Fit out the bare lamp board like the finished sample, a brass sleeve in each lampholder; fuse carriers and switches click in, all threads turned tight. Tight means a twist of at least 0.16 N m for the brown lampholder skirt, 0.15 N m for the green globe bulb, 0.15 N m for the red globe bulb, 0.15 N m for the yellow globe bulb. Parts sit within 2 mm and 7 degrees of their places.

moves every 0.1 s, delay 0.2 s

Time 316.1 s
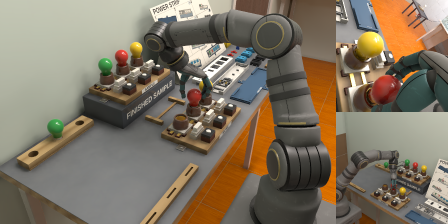C533 R520623460499600500599500512049t512507604i521568605m505569605e557560410

R500498500500432499500m500499500
R500499499500432499500
R500500499500432499500
R500500500501433500500
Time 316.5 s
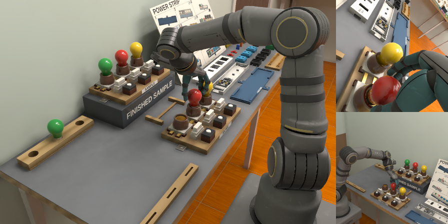C533 R520623460499600499570501571053t512506604i520572605m505573605e562552393

R500497502502437501500
R500495503503441502500
R500495504502445502500
R500497503502447501500
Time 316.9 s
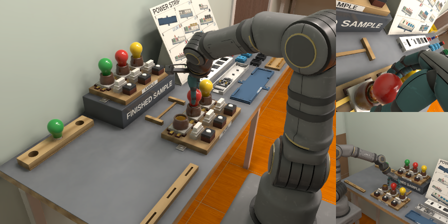C533 R520624459501600498503502600053t512506604i520572605m505572605e560549371

R500499503501448501500
R499500502501445501500
R499500502500440501500
R498500501500435501500
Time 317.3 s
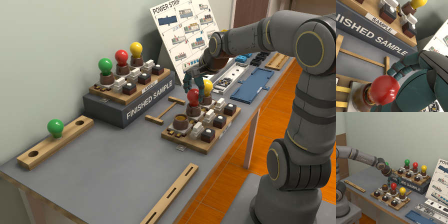C533 R520622459501600499447501585053t512506604i520572605m505572605e564549371

R498499501501432501500
R499500501501431501500
R500500500500431501500e494516557
R501501500499431500500
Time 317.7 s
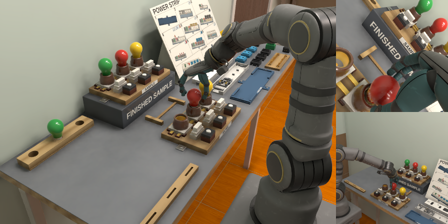C533 R520622460501600500406501533053t512506604i520572605m505572605e564549383

R501501500499431500500
R501500500499436500500t500506500i500495500m500495500
R500501501499447500500
R500500501499463500500i500495500m500495500
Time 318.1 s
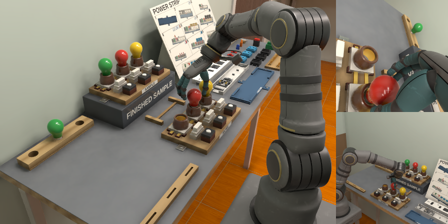C533 R520622460500600501406501467053t512506604i520572605m505572605e562555401

R500500500500479500500t500504500i500495500m500495500
R500500500t500504500i500495500m500495500
R500500500500497500500t500500501i501500500m500495500
Rt500502500i500499500m500499500
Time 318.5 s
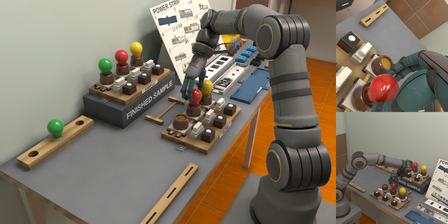C533 R520623460500600500440500420042t513512604i520566605m505566605e559561411

Rt501509499i500496500m500497499
Rt501513498i499494499m500495498
hold
Rt501512498i499492499m500493498
hold
